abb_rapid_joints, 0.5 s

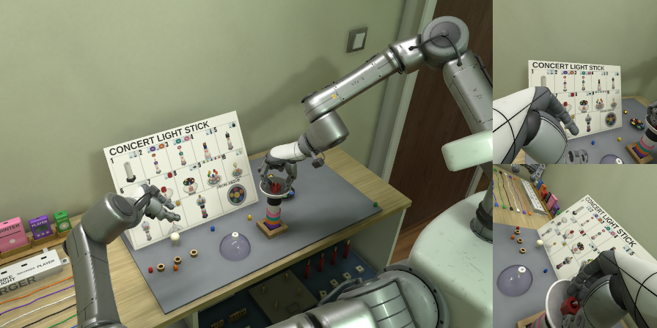R joints 120 44 -119 104 -104 25 -115, 603 -1 180, 6 4 -100, 82 57 7, 28, tips 15 29 134, 26 73 135, 6 73 135, -11 43 71. L joints 36 81 -32 91 -55 50 -172, 608 322 246, -11 -69 -71, -99 16 0, 13, tips 15 -30 134, 16 -71 135, 7 -47 80, -11 -43 71. Torso joints 646. Base. Camera -137 686 986, 64 -50 -59, -60 -80 3
T_ROB_R: MoveAbsJ [120.2,43.9,-118.7,103.5,-103.9,25.4,-115.4], vmax, fine, tool0;
T_ROB_R: g_MoveTo 27.9;
T_ROB_R: Set_thumb [15.0,28.8,134.0];
T_ROB_R: Set_index [25.8,72.7,135.3];
T_ROB_R: Set_middle [6.5,73.1,135.5];
T_ROB_R: Set_ring [-10.7,43.5,71.4];
T_ROB_L: MoveAbsJ [35.6,81.0,-31.7,91.1,-54.9,50.1,-172.0], vmax, fine, tool0;
T_ROB_L: g_MoveTo 13.1;
T_ROB_L: Set_thumb [15.2,-29.9,133.8];
T_ROB_L: Set_index [16.3,-71.5,135.2];
T_ROB_L: Set_middle [6.8,-46.9,79.9];
T_ROB_L: Set_ring [-10.7,-43.3,71.5];
Set_torso [646.5];
Set_base [0.0,0.0,0.0];

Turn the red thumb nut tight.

T_ROB_R: MoveAbsJ [120.1,43.9,-118.7,103.2,-103.7,25.4,-115.7], vmax, fine, tool0;
T_ROB_R: g_MoveTo 26.4;
T_ROB_R: Set_thumb [15.1,30.4,134.0];
T_ROB_R: Set_index [25.8,71.2,135.3];
T_ROB_R: Set_middle [6.5,71.5,135.5];
T_ROB_R: Set_ring [-10.7,43.5,71.5];
T_ROB_L: g_MoveTo 12.6;
T_ROB_L: Set_thumb [15.1,-29.5,133.8];
T_ROB_L: Set_index [16.3,-70.8,135.1];
T_ROB_L: Set_middle [6.6,-47.1,79.9];
T_ROB_L: Set_ring [-10.6,-43.3,71.1];
